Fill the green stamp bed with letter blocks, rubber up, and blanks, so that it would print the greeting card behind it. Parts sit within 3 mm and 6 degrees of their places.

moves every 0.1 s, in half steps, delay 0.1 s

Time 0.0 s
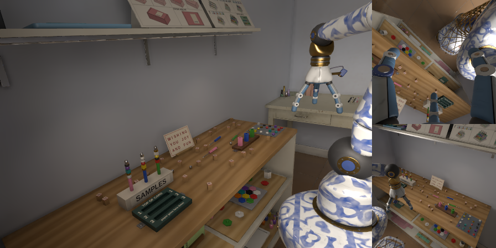C519 R616564460501600500455500411142t500418647i571541647m429541647e618496379

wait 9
R497498500
R485494509t500506500i495497500m505497500
R467490519500498500500t500512500i490494500m510494500
R433490539502494501500t500511500i490494500m510494500
R403494553502492501500t500509499i491495499m509495499
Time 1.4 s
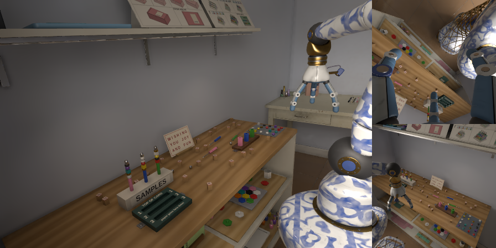C519 R611562463501600500456500410131t500427647i563537647m437537647e614495383

R386502562503492503500t500506500i491495500m509495500
R382512564504492501500t500505500i490495500m510495500
R385524564504492501500t500506500i490494500m510494500
R386532562503492503500t500507500i490494500m510494500
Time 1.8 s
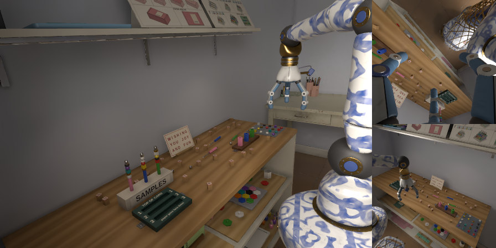C519 R588564476501600501462502408108t500435647i552530647m448530647e599495396

R387542563505492504500t500508500i490494500m510494500
R391550561505492504500t500508500i490494500m510494500
R395560560505492504500t500508500i490494500m510494500
R398570557505492504500t500508500i490494500m510494500
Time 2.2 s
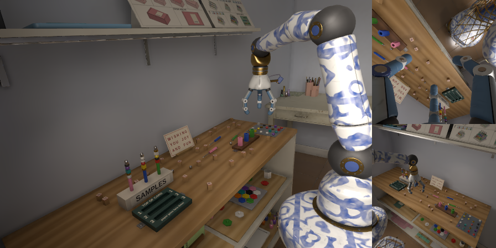C519 R565573489500600503467503406084t500445647i541524647m459524647e581500410

R406580553505492504500t500509500i489494500m511494500
R414588549503492503500t500510500i489494500m511494500
R425598542503492503500t500512500i489494500m511494500
R438602535505492504500t500512500i490494500m510494500
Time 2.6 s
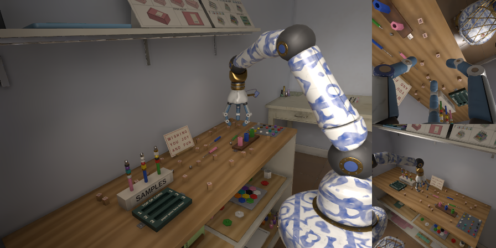C519 R546590499498600504473503404058t500456647i529517647m471517647e568509422

R460582524t500512500i495497500m505497500
R479554514503498503500t500513500i496498500m504498500
R493526505t500504500i498499499m502499499
Rt500503498i493496497m507496497
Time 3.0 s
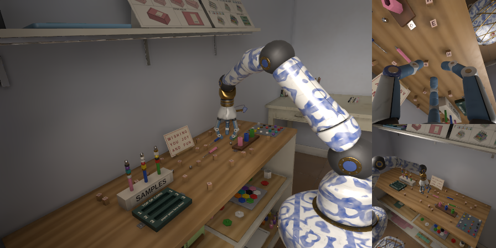C519 R538605504497600505476504403036t500471647i521512647m479512647e563514427

R500500500t500503500i499499500m501499500
Rt500502500i499499500m501499500
R500500500t500505499i497498499m503498499
Rt500501500i502501500m498501500
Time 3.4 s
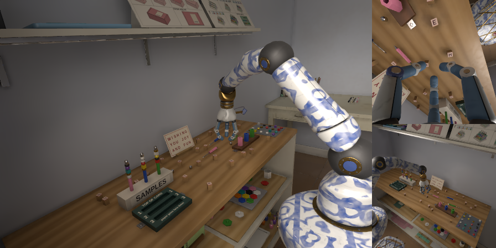C519 R538606504497600506476505403030t500473646i519511646m481511646e563514427

Rt500501500i499500500m501500500 B502494497
Rt500503500i497498499m503498499 B504485492
Rt500507497i491495496m509495496 B507473487
Rt500501501i503502501m497502501 B510463481
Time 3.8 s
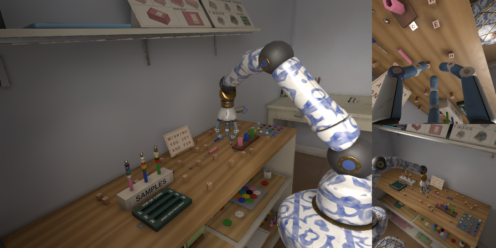C519 R541606509497600506474505403025t500477646i516509645m484509645e565514434

B513453477
Rt500497502i507504503m493504503 B514446472
B515440470
B516435467
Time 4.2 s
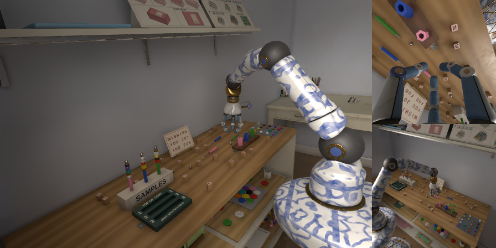C519 R555606534497600506468505406030t500477647i519511646m480511646e574514459

B517433466
B517433466
B517435467
B516438469
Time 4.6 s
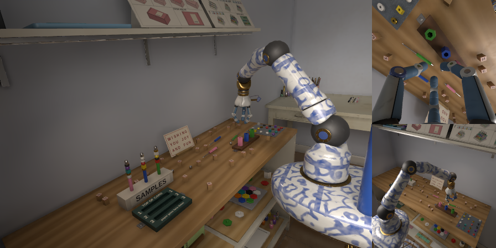C519 R577606567498600506459505409030t500477647i520512647m480512647e589514491

B514444472
B512452476
B510461480
B508471485
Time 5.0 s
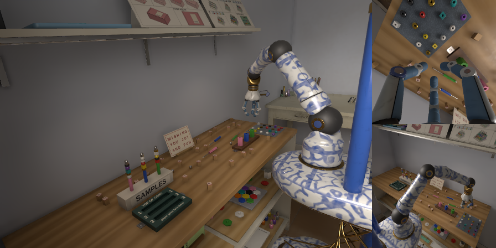C519 R597606592498600506452505413030t500477647i520512647m480512647e602514513

B505482491
hold
hold
R497498500 B500500500
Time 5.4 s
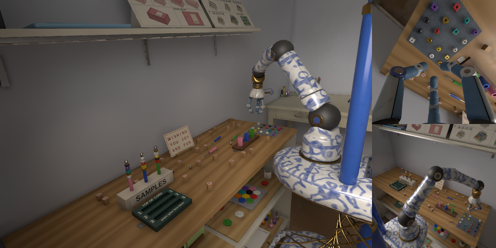C519 R603606599498600506450505414030t500477647i520512647m480512647e605514518

R488498511
R473496524500498500500
R444498544502494501500
R421504563503492500500
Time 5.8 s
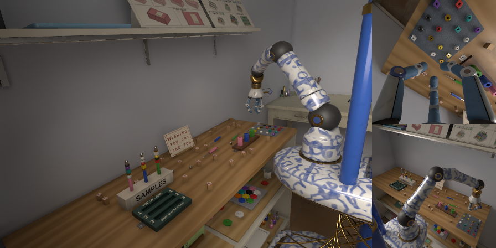C519 R599605602498600507450505413030t500477647i520512647m480512647e603518522

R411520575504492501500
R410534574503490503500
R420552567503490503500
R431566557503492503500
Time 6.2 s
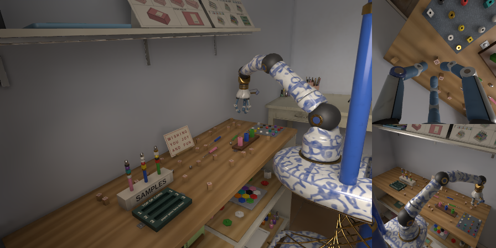C519 R581610617498600508456506410030t500477647i520512647m480512647e597536535

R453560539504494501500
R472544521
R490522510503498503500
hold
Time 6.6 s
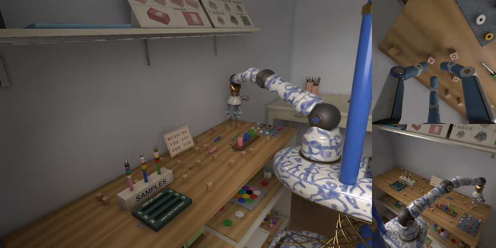C519 R572621624497600509460507409030t500477647i520512647m480512647e595549540

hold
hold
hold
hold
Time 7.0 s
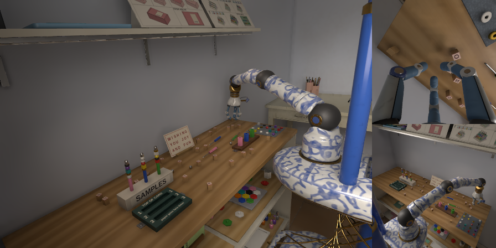C519 R572621625496599510460507409030t500477647i520512647m480512647e595548540

hold
R496498489
R490496474
R482496452e473450460
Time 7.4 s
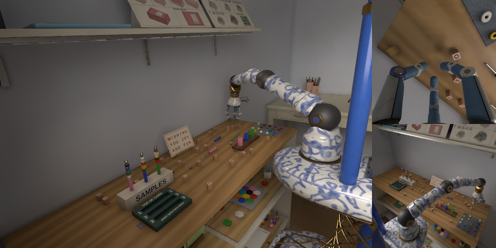C519 R572621623496599510460507409030t500477647i520512647m480512647e594545538

R476498437
R480502442
R487502462
R495502483
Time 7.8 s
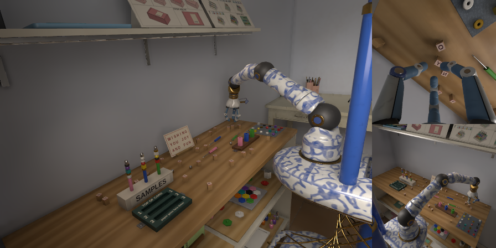C519 R568621612496599510460508409030t500477647i520512647m480512647e590535530

R498500493498500499500
hold
hold
hold
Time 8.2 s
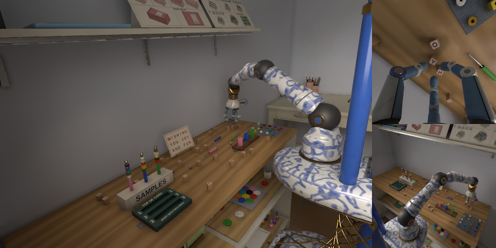C519 R567621611497599510460507409030t500477647i520512647m480512647e590535529

R503508503
R505516507
R505524509500498500500
R505528509
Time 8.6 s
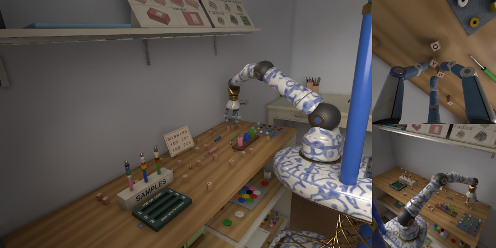C519 R568624612497599509460507408030t500477647i520512647m480512647e590537531

R504530508500498500500
R502528504
R500520503
R500512500
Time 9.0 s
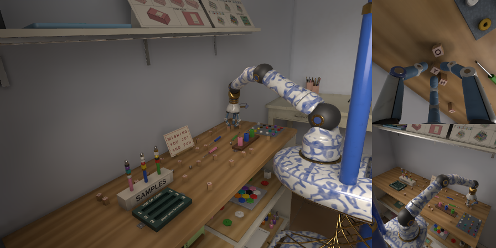C519 R568630613497600509461507408030t500477647i520512647m480512647e590540533

R500506500
hold
hold
Rt500503500i498499500m502499500
Rt500509500i493496500m507496500
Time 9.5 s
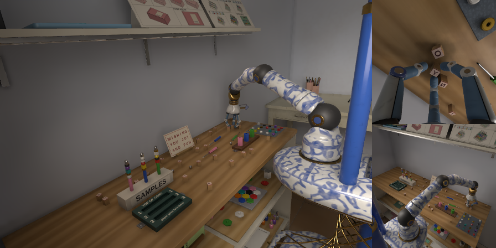C519 R568631613496600509461507408030t500477647i520512647m480512647e590540533

R500500500t500508500i494496500m506496500
Rt500504499i494497498m506497498
Rt500505497i491495495m509495495
Rt500506496i489494494m511494494
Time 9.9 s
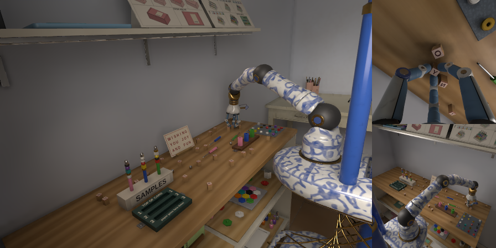C519 R568631613496600509461507408017t500485646i515508646m485508646e590540533

hold
Ri490496495m510496495
Rt500504498
hold
hold
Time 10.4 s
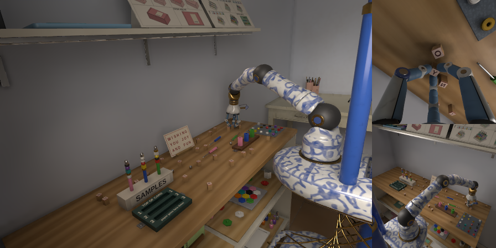C519 R568631613496600509461507408015t500486645i515507646m485507646e590540533

R500490500
R498480499
R494462488500510500500
R485446470500520500500
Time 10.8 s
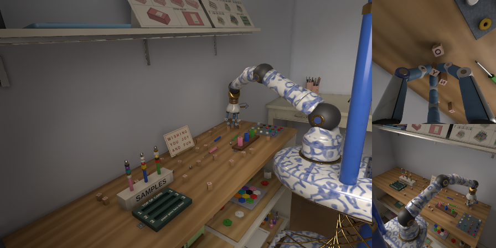C519 R568627612497599510459507409015t500486645i515507646m485507646e590538531

R469442439499538502500
R455452412497552500500e463444421
R444466394497560500500e455450410
R441474385497562500500
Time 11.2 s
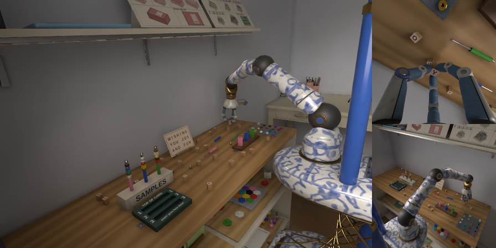C519 R559617596499600510431507428015t500486645i515507646m485507646e583526517

R440482383497564500500
R440486383496564499500
R440488383496564499500
R440490383497564500500i489497495m511497495e471486415
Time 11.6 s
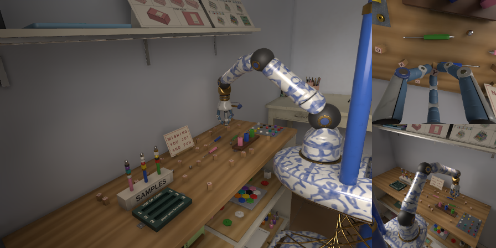C519 R547614572503600508406506465015t500486645i515507646m485507645e577519498

R440492383497564500500e471492415
R440494383497562500500
R442494384497562500500
R442494384497564500500
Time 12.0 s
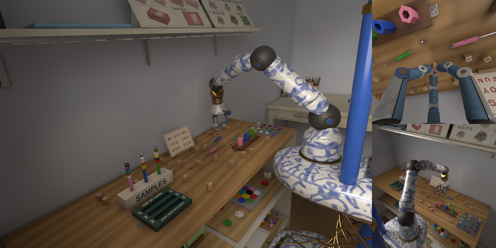C519 R534612548506600506401505510015t500486645i515507646m485507646e572518481

R441496385497564500500e484508428
R441498385497562500500e484512428
R442498384497562500500e488514432
R442500384499564502500e490516436
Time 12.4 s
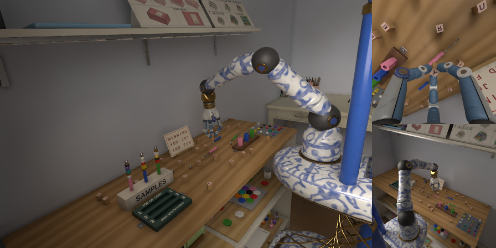C519 R522611524507600503415505552015t500486645i515507646m485507646e569520466

R441500385499564502500e490518436
R441500385499564502500e491522438
R442500384497564503500e491524441
R444502385497562503500e492528443
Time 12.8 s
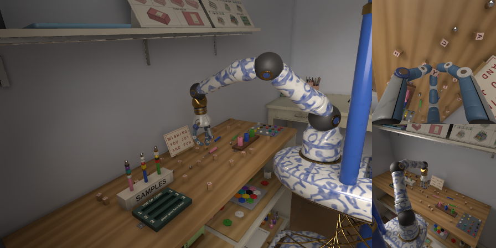C519 R509611500507600500447504585015t500486645i515507646m485507646e567524453

R444502385499562502500m511498495
R441504385499564502500
R442504384499564502500
R442506384499562502500t500503499m511497495
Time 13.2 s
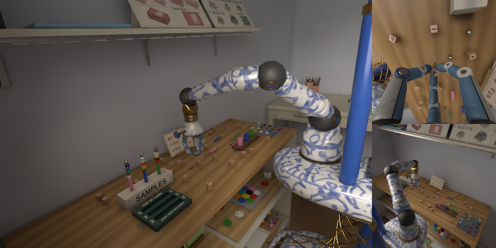C519 R497612476505600497490503599015t500486645i515507646m486507646e565531442

R444506385499562502500e484548459
R442508387499564502500e482554465
R442512387499564502500e480558474
R442518387499562502500
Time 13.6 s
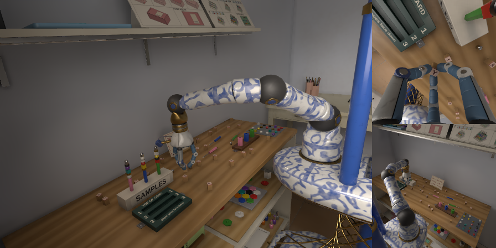C519 R485614452503600496534502594015t500486645i515507646m486507646e562543435

R448526396500558500500
R454532414499552502500
R470530448499536502500i489498495
R486522476499518502500
